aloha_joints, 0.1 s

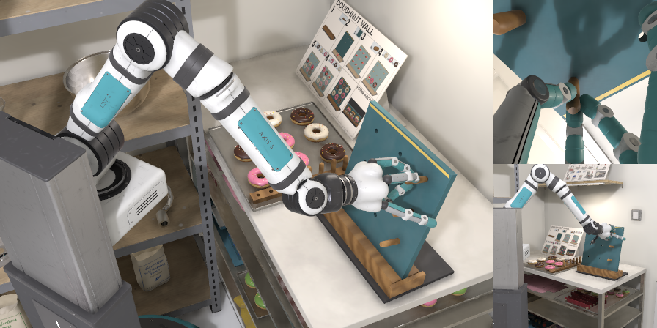R joints 79 28 114 -59 -53 33, 357 -609 304, 81 -54 -23, 19 -12 97, 7, tips 0 -11 145, 89 -29 145, 6 9 145, -8 10 146, -97 -32 142. Torso joints 734. Base. Camera -563 -835 1146, 62 43 -66, 54 -84 -3
[1.372, 0.489, 1.985, -1.036, -0.919, 0.574, 0.04, 0.000, -0.011, 0.145, 0.089, -0.029, 0.145, 0.006, 0.009, 0.145, -0.008, 0.010, 0.146, -0.097, -0.032, 0.142, 0.734, 0.000, 0.000, 0.000]

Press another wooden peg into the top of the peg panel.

[1.359, 0.505, 1.965, -1.026, -0.910, 0.574, 0.12, 0.000, 0.017, 0.123, 0.089, -0.029, 0.145, -0.010, -0.014, 0.124, 0.010, -0.013, 0.124, -0.097, -0.032, 0.142, 0.734, 0.000, 0.000, 0.000]
